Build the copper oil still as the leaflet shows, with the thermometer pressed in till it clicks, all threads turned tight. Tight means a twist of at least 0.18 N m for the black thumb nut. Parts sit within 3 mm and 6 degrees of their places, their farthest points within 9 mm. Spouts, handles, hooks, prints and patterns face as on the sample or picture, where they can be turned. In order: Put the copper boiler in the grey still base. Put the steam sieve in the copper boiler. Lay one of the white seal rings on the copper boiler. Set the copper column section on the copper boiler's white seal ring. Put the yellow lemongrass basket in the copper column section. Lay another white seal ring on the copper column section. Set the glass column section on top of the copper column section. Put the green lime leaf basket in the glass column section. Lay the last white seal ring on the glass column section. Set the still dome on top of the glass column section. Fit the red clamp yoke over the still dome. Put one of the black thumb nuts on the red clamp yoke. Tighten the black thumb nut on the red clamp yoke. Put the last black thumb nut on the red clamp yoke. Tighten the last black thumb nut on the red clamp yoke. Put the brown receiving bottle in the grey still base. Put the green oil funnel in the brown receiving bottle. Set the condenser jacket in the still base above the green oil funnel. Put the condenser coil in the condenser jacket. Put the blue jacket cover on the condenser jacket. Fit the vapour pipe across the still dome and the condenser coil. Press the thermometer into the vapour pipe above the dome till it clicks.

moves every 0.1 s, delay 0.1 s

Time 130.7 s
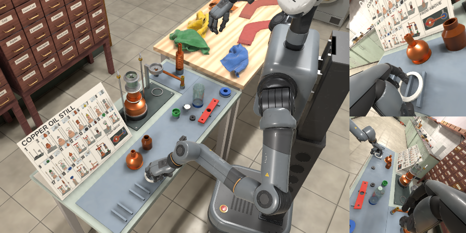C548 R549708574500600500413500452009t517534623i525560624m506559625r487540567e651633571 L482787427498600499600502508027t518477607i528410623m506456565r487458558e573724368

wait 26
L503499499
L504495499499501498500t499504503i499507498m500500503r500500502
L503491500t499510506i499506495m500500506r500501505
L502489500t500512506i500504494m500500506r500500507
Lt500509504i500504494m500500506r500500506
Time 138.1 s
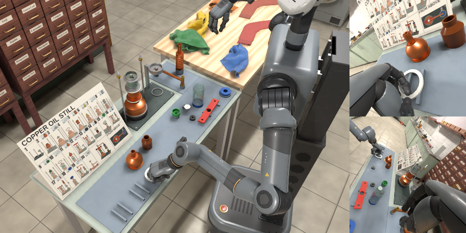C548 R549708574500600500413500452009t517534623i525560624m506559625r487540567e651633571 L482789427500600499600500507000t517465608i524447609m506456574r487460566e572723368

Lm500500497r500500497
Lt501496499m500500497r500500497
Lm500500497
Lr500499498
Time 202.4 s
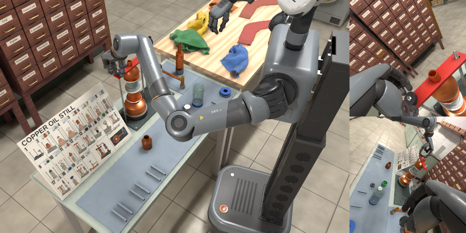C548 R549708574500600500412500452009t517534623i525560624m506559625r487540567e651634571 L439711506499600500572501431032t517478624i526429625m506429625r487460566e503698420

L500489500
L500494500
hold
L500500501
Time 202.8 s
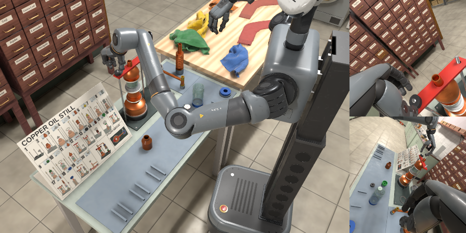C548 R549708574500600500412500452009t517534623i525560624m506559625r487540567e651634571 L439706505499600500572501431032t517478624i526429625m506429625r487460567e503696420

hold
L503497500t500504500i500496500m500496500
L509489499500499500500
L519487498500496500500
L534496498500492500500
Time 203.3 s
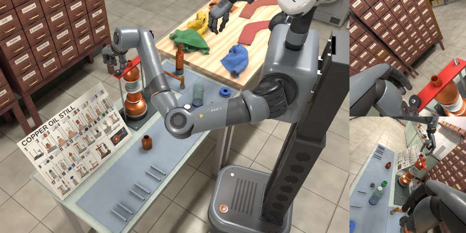C548 R549708574500600500412500452009t517534623i525560624m506559625r487540567e651634571 L442703505499600500573501432038t517481624i526425625m506426625r487460567e503696419

L544508499500489500500
L546517500500488500500
L544523501499488499500
L542527501499488499500
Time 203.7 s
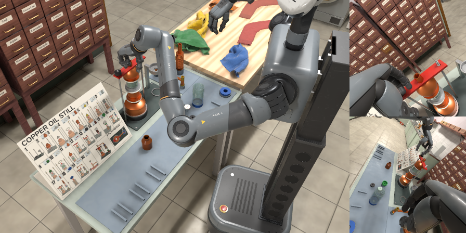C548 R549708574500600500412500452009t517534623i525560624m506559625r487540567e651634571 L458706505498600500582502443040t517481624i526425625m506425625r487460567e505701415

L541529501500488499500
L540531501500488499500
L539531502499489500500
L538533502499489500500e508517504
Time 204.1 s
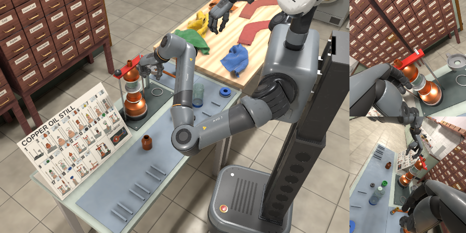C548 R549708574500600500412500452009t517534623i525560624m506559625r487540567e651634571 L478721506499600500592501462040t517481624i526425625m506425625r487460567e510712414

L536534502500488500500e509517505
L535535502500488499500e510519507
L534536502500488499500
L532538502500488500500
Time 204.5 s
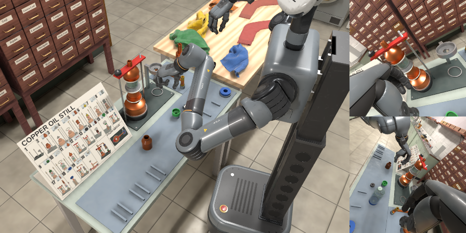C548 R549708574500600500412500452009t517534623i525560624m506559625r487540567e651634571 L494736507499600500598501479040t517481624i526425625m506425625r487460567e515721417

L531539502499488500500
L530540502499489499500
L528540503500489500500e516519510
L527541502500489500500e516517509
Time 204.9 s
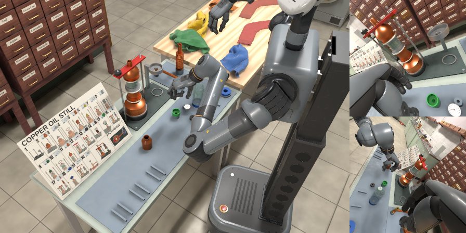C548 R549708574500600500412500452009t517534623i525560624m506559625r487540567e651634571 L508754508499600500600501497040t517481624i526425625m506425625r487460567e522730421

L525542502500491500500e516517507
L520543501e515514502
L514540501e511510498
L507531500500500499500e507505498
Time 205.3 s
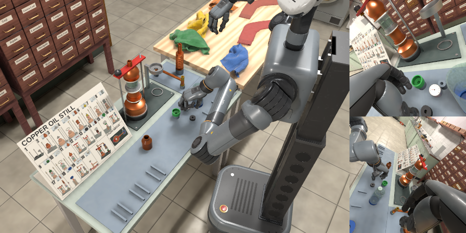C548 R549708574500600500412500452009t517534623i525560624m506559625r487540567e651634571 L517773509498600499600502508040t517481624i526425625m506425625r487460567e528736423

L502521500
L500510500
L499503500
hold
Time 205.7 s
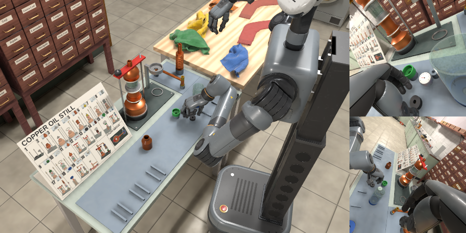C548 R549708574500600500412500452009t517534623i525560624m506559625r487540567e651634571 L519781509499600499600501508040t517481624i526425625m506425625r487460567e529737422

hold
L501507500
L501514499
L501515499
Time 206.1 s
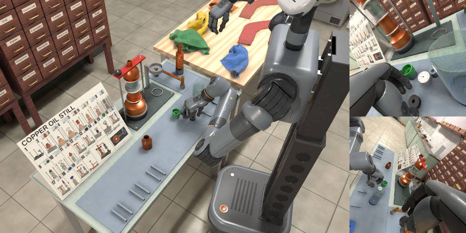C548 R549708574500600500412500452009t517534623i525560624m506559625r487540567e651634571 L519784509499600499600501508040t517481624i526425625m506425625r487460567e530738422

L500512499
L500507500
hold
hold
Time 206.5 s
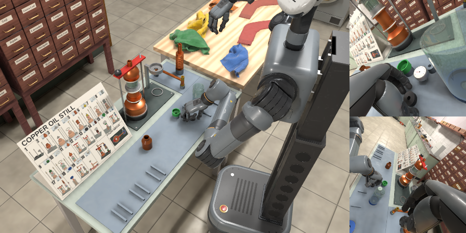C548 R549708574500600500412500452009t517534623i525560624m506559625r487540567e651634571 L519787509499600499600501508040t517481624i526425625m506425625r487460567e531738422

Lt500496500i500504500m500503500
Lt500494500i499506500m500506500
Lt500494500
Lt500495500i499506500m500506500
Lt500496500i499507500m500506500
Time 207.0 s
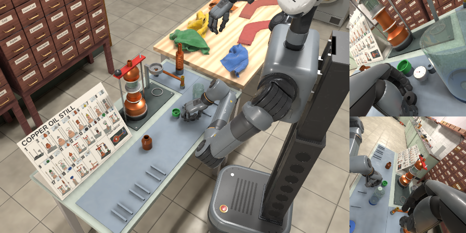C548 R549708574500600500412500452009t517534623i525560624m506559625r487540567e651634571 L519787509499600499600501508028t517475624i526430625m506431625r487460567e531738422

Lt500496500i499507500m500506500
Lt500496500i499507500m500506500
Lt500501500i500502499m500506500
Lt500496499i500505499m500502499
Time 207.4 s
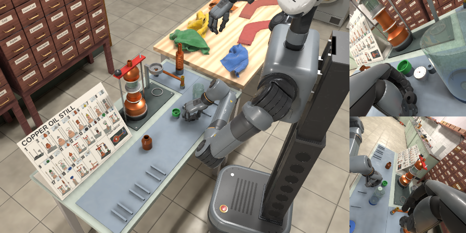C548 R549708574500600500412500452009t517534623i525560624m506559625r487540567e651634571 L519787509499600500600501508022t517475624i525435626m506437625r487460567e531738422

Lt501490498i500506498m500502498r500500498
Lt501484496i499508498m500504497r500500497
hold
Lt502485496i499509498m500506498r500500497
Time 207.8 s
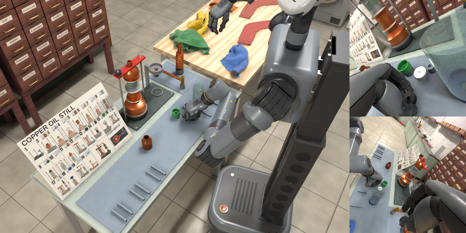C548 R549708574500600500412500452009t517534623i525560624m506559625r487540567e651634571 L519787509499600499600501508021t516473624i525435625m506437624r487460564e531738422

Lr500500497
hold
L500501500r500500497
hold
L500499500
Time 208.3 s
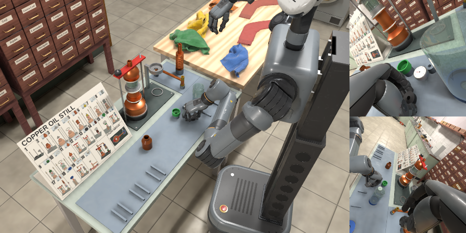C548 R549708574500600500412500452009t517534623i525560624m506559625r487540567e651634571 L519787509499600499600501508020t516473624i525435626m506437625r487459560e531738422

L500486500r500499497
L498471500500501500500e492494501
L494459499500504500500e487489498
L489452498501507500500e485486495
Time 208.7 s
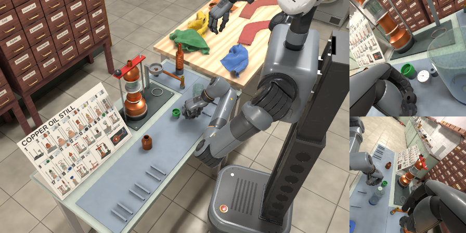C548 R549708574500600500412500452009t517534623i525560624m506559625r487540567e651634571 L518778509499600500600501506020t516473623i525435626m506437625r487459557e528736421

L484450499501508501500i499510497r500499499e483484495
L480450500500508501500e482483497
L476453503500508500500e482482500
L473455507501509500500e483481501
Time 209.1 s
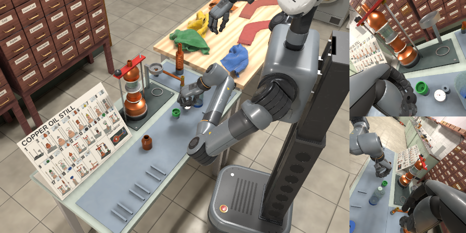C548 R549708574500600500412500452009t517534623i525560624m506559625r487540567e651634571 L510756509498600501600502494020t516473624i525435625m506437625r486458556e520728420

L471456509501509500500e483480503
L470457510501508500500e484479505
L470457510501508501500e485479506
L469458511501509501500e485478507
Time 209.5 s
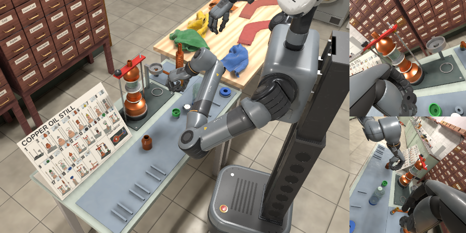C548 R549708574500600500412500452009t517534623i525560624m506559625r487540567e651633571 L498737513499600502598502481020t516473624i525436625m506437625r486458556e513719422

L468459512501509500500e486478508
L467459513502508500500e487477510
L467460514502508501500
L467461515501508501500
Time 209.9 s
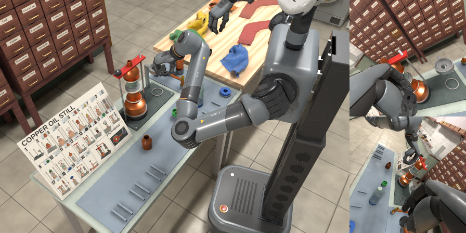C548 R549708574500600500412500452009t517534623i525560624m506559625r487540567e651634571 L483718518499600504595502468020t516473624i525436625m506437625r486458556e507709426

L467463517501508500500
L466466520501507500500
L466476526501504501500
L468488530
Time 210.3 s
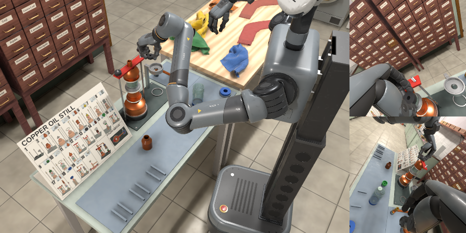C548 R549708574500600500412500452009t517534623i525560624m506559625r487540567e651634571 L470704525499600505591502458020t516473624i525436625m506437625r486458556e504700433

L479503523
L490513512
L496513504
hold
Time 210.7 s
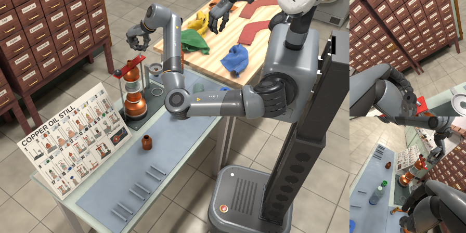C548 R549708574500600500412500452009t517534623i525560624m506559625r487540567e651634571 L460704535499600505590503457020t516473624i525436625m506437625r486458556e503696441

hold
hold
L500501501
hold
